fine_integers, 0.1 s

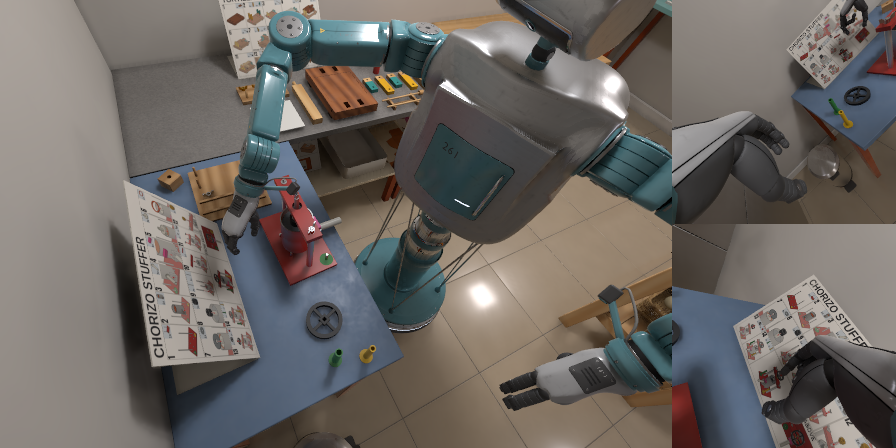R 589 -257 169, -1 1 -100, 98 21 -1, 30, tips 15 16 125, 15 78 125, 7 43 74. L 450 332 301, 0 0 -100, -91 42 0, 52, tips 15 -13 124, 21 -80 125, 4 -80 125. Base. Camera 754 120 840, -45 -33 -83, -70 71 10
58860,-25728,16867,-19633,-24384,-8,2955,1534,1608,12461,1521,7783,12545,656,4344,7431,44956,33219,30124,16942,-26456,-17,5229,1516,-1313,12408,2109,-8039,12517,385,-8046,12520,0,0,0

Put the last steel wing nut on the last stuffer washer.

59102,-31066,15222,-20606,-23616,-26,2981,1549,1618,12461,1525,7788,12543,652,4332,7367,44956,33218,30118,16942,-26455,-19,5207,1535,-1320,12410,2108,-8095,12516,389,-8116,12513,2,-12,1
